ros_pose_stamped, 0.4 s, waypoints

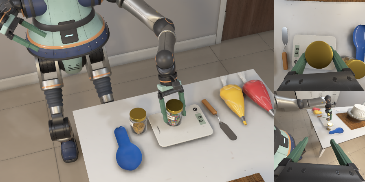R 306 -122 312, 34 76 -55, 92 -40 2, 80. L 638 304 92, 40 5 -92, 14 -99 1, 66. Camera 1558 -73 1182, -70 18 -69, 28 96 -4
right_pose: {position: {x: 0.3056, y: -0.1217, z: 0.3122}, orientation: {x: -0.734, y: -0.488, z: -0.400, w: 0.252}}
right_gripper: {position: 0.0800}
left_pose: {position: {x: 0.6384, y: 0.3045, z: 0.0923}, orientation: {x: -0.977, y: -0.068, z: -0.203, w: 0.010}}
left_gripper: {position: 0.0657}

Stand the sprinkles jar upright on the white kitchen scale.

right_pose: {position: {x: 0.3057, y: -0.1220, z: 0.3120}, orientation: {x: -0.734, y: -0.488, z: -0.400, w: 0.252}}
left_pose: {position: {x: 0.6308, y: 0.3188, z: 0.0701}, orientation: {x: -0.977, y: -0.069, z: -0.201, w: 0.011}}
left_gripper: {position: 0.0557}
